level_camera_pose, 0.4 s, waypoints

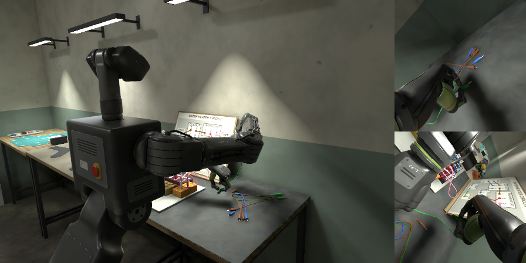R 153 402 1231, 14 96 22, -84 0 54, 3, tips 17 32 106, 19 54 108, 7 45 63, -10 43 56, -22 41 51. L 88 507 1089, 3 100 4, -87 0 49, 2, tips 18 -33 107, 19 -55 109, 7 -45 63, -10 -42 56, -22 -42 51. Base. Camera 564, -1 21 98, 100 4 0
R538600558514596522416500554003t500500500i500500500m500500500r500500500l500500500 L522627522503600504413500549002t500500500i500500500m500500500r500500500l500500500 B500500500

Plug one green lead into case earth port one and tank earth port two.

R538600558514596522416500554000t500502499i501494497r500500499l500501500 L517603528513598515420502559000t501490494i502510494l501501501
